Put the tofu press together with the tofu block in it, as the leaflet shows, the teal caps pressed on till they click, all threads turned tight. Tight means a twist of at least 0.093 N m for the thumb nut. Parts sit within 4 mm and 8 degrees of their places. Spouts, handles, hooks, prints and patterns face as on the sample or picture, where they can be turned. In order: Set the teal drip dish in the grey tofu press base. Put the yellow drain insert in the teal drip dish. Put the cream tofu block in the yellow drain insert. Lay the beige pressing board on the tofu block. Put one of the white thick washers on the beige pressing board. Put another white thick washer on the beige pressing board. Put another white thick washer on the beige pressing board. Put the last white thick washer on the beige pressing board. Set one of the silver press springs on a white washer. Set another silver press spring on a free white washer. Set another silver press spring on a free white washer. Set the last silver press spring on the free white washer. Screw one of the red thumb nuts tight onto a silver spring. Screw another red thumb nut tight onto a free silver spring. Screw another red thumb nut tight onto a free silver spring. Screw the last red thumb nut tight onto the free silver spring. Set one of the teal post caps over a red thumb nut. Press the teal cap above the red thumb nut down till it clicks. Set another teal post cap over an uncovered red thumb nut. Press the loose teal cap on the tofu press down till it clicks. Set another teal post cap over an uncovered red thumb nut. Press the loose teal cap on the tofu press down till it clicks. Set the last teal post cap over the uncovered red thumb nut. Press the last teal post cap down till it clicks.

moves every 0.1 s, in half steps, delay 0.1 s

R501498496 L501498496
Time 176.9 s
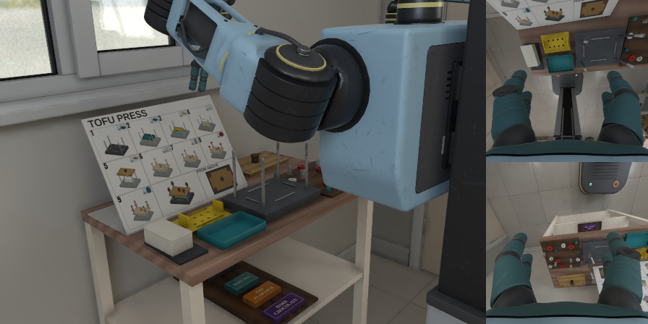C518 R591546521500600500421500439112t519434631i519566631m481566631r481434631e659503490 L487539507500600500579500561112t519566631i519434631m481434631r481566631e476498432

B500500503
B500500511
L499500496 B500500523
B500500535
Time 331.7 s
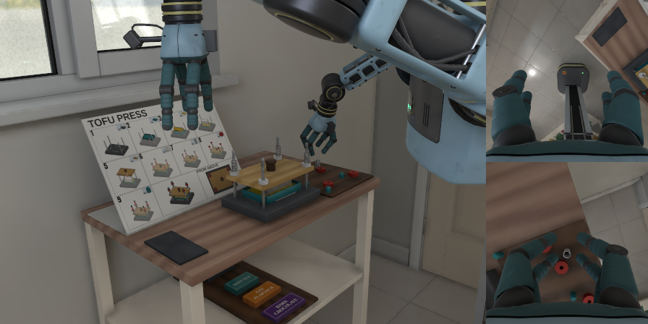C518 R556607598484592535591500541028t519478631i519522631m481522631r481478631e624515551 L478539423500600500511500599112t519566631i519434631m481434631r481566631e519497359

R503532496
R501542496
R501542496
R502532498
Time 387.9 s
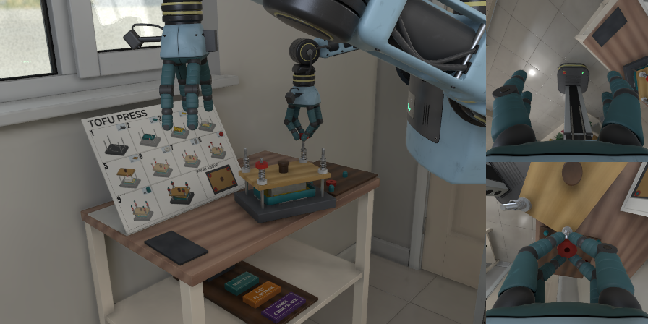C518 R540583548500600500416500555004t519490631i519510631m481510631r481491631e615513555 L478539423500600500511500599112t519566631i519434631m481434631r481566631e519497359

R502526498
R502522498
R502518498
hold
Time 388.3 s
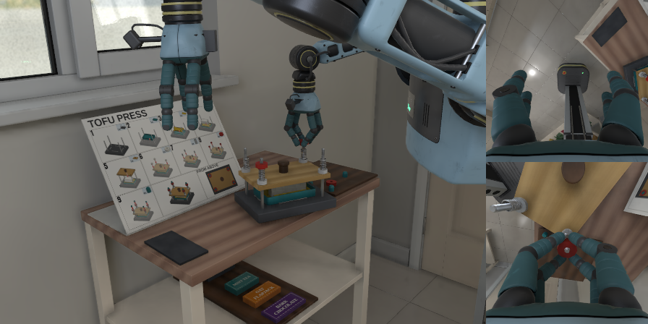C518 R540587548500600500416500555004t519490631i519510631m481510631r481491631e614514555 L478539423500600500511500599112t519566631i519434631m481434631r481566631e519497359

hold
hold
R501500496500546500500
R500500498500590500500e500506502
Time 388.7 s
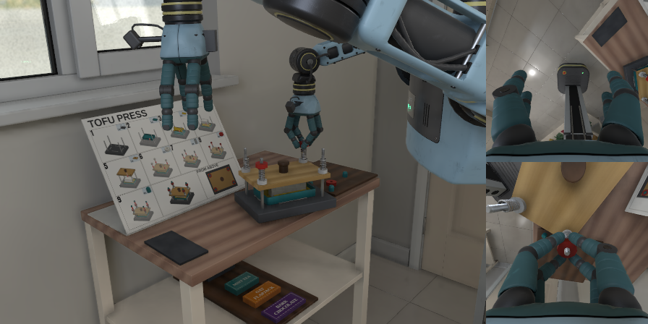C518 R540588548500600500416500555004t519490631i519510631m481510631r481491631e614514555 L478539423500600500511500599112t519566631i519434631m481434631r481566631e519497359

R500500498500626500500
R503500496500638500500
R503500496500644500500
R503500496500644500500
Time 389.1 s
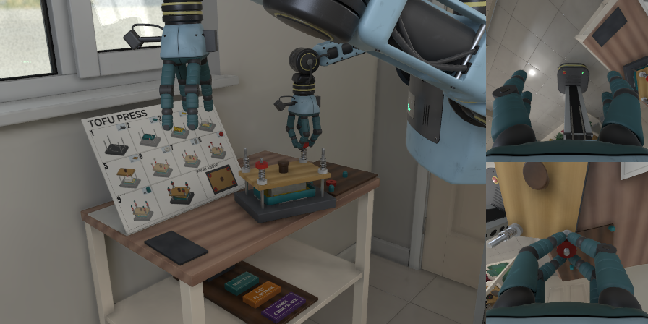C518 R540588548500600500459500591001t519491631i519508631m481509631r481492631e614514555 L478539423500600500511500599112t519566631i519434631m481434631r481566631e519497359

R502500498500646500500e498504502
R502500498500646500500
R500500498500646500500
R500500498500646500500
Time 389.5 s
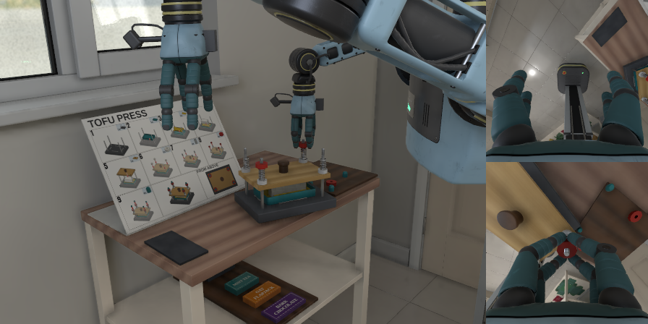C518 R540588548500600500538500593001t519491631i519508631m481509631r481492631e614514555 L478539423500600500511500599112t519566631i519434631m481434631r481566631e519497359

R500500498500644500500
R502500498500644500500
R502500498500646500500e498502500
R502500498500646500500
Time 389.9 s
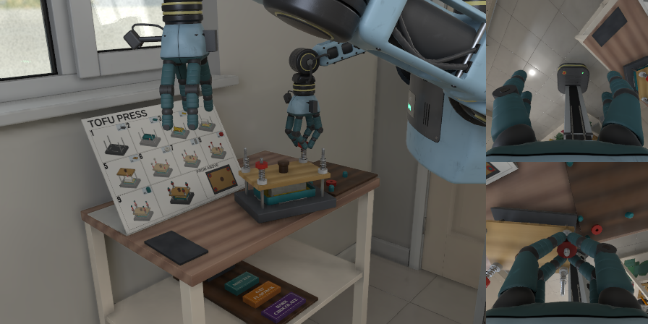C518 R540588548500600500593500537001t519491631i519508631m481509631r481492631e614513555 L478539423500600500511500599112t519566631i519434631m481434631r481566631e519496359

R500500498500646500500
R502500498500646500500
R502500498500646500500e498504502
R502500498500644500500
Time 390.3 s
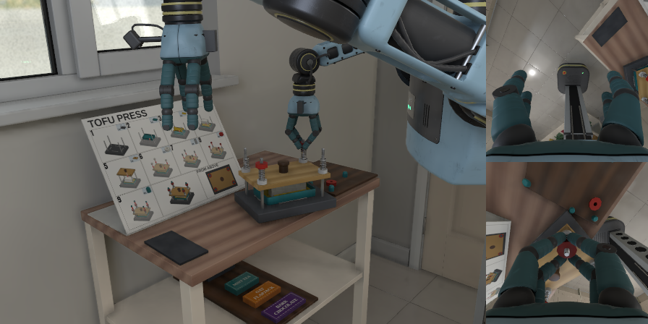C518 R540588548500600500591500458001t519491631i519508631m481509631r481492631e614513555 L478539423500600500511500599112t519566631i519434631m481434631r481566631e519497359

R502500498500644500500
R502500498500644500500
R502500498500646500500
R502500498500646500500
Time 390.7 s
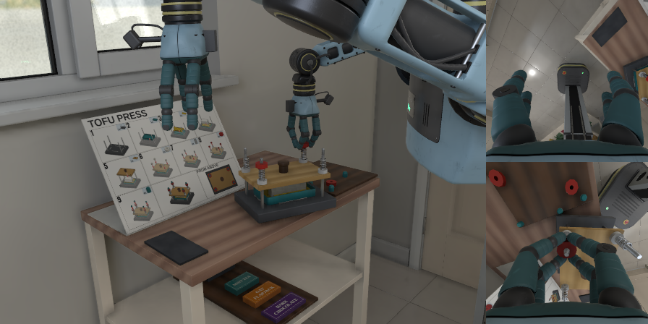C518 R540588548499600500532500405001t519491631i519508631m481509631r481492631e614513555 L478539423500600500511500599112t519566631i519434631m481434631r481566631e519497359

R502500498498646500500e496504501
R502500498498646500500
R502500498500646500500
R502500498500638500500t499503499r500504498
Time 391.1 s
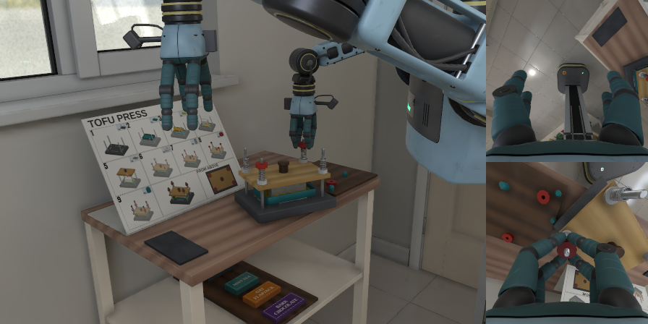C518 R540588548500600500453500412001t519491631i519508631m481509631r481492631e614513555 L478539423500600500511500599112t519566631i519434631m481434631r481566631e519497359

R502500498500600500500t499500499i500499499m500499499r500501499
R502500498500556500500t499494500i500506500m500505500r500494500
Rt500490500i500510500m500509500r500490500
Rt500491501i500510501m500509500r500489501
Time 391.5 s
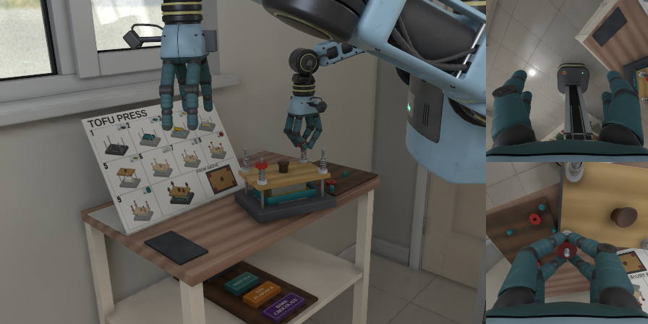C518 R540588548500600500411500455003t519490630i519509630m481510631r481492630e613512555 L478539423500600500511500599112t519566631i519434631m481434631r481566631e519497359

Rt500493501i500508501m500509501r500491501
Rt500498500i500503500m500504500r500496500
Ri500501500m500501500r500499500
R502498498500492500500
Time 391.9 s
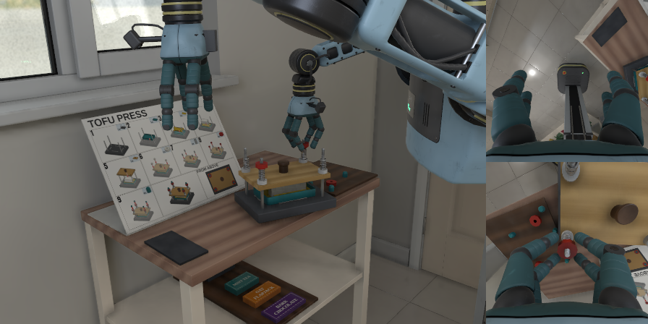C518 R540589548500600500409500458022t519481631i519519631m481519631r481481631e613512555 L478539423500600500511500599112t519566631i519434631m481434631r481566631e519497359

R502498498500456500500
R502498498500412500500e500508502
R502498498500378500500
R501498496500362500500
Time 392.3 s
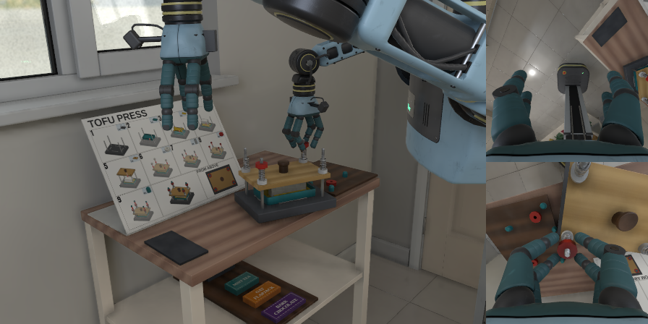C518 R540589548500600500419500441021t519481631i519519631m481519631r481481631e613512555 L478539423500600500511500599112t519566631i519434631m481434631r481566631e519497359

R501498496500356500500
R501498496500354500500
R502498498500354500500
R502498498500354500500e500508502
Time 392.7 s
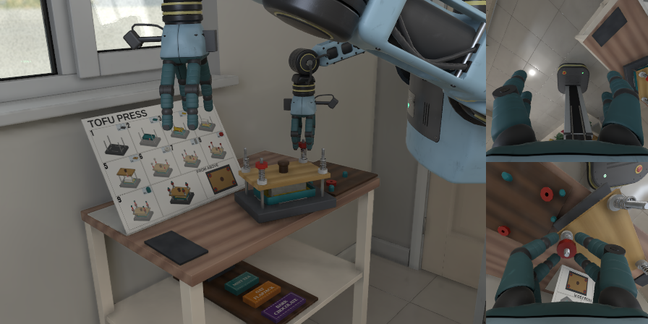C518 R540588548500600500484500401021t519481631i519519631m481519631r481481631e613513555 L478539423500600500511500599112t519566631i519434631m481434631r481566631e519496359

R502498498500354500500
R502498498500354500500
R502498498500354502500
R502498498500354502500
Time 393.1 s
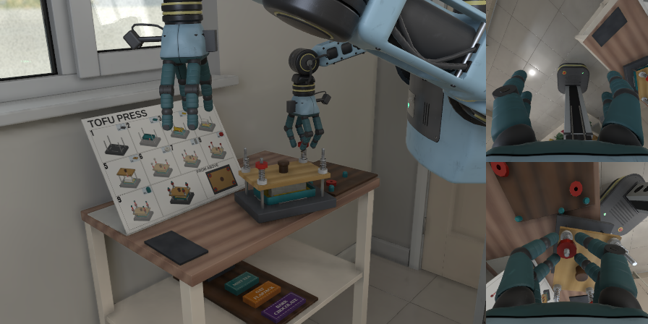C518 R540588548500600500561500421021t519481631i519519631m481519631r481481631e613513555 L478539423500600500511500599112t519566631i519434631m481434631r481566631e519496359

R500498498500354502500
R500498498502354500500e500506502
R500500498502354500500
R502500498502354500500
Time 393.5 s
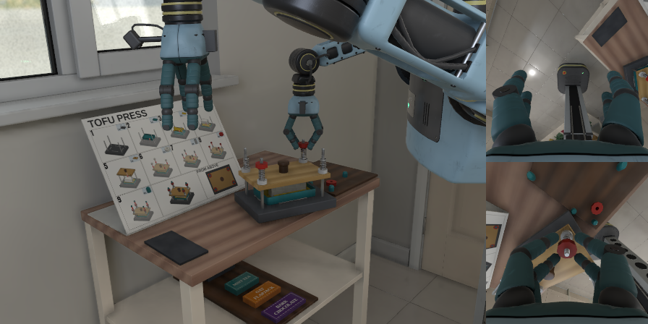C518 R540588548500600500600500490021t519481631i519519631m481519631r481481631e613513555 L478539423500600500511500599112t519566631i519434631m481434631r481566631e519496359

R502498498500354500500
R502498498500354500500
R502498498500354500500e500506502
R502498498500354500500
